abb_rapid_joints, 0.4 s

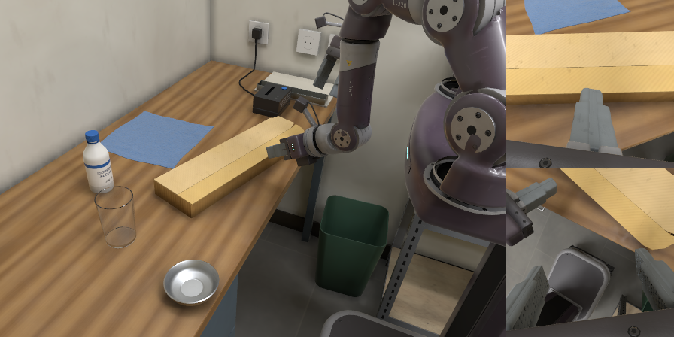R joints 17 1 32 122 55 31 80, 365 -182 219, 22 38 -90, 59 -79 -19, 94. L joints -37 38 41 110 18 -64 171, 439 -19 99, 79 -24 -57, -40 -90 -17, 0. Torso joints 753. Camera 188 767 615, 29 -77 -57, -92 -39 6
T_ROB_R: MoveAbsJ [16.7,1.2,31.6,121.6,54.7,31.2,79.7], vmax, fine, tool0;
T_ROB_R: g_MoveTo 94.0;
T_ROB_L: MoveAbsJ [-37.2,37.7,41.2,109.7,18.5,-63.7,171.3], vmax, fine, tool0;
T_ROB_L: g_MoveTo 0.0;
Set_torso [753.3];

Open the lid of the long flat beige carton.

T_ROB_L: MoveAbsJ [-35.9,48.6,42.2,99.4,17.1,-65.4,171.7], vmax, fine, tool0;
T_ROB_L: g_MoveTo 0.2;
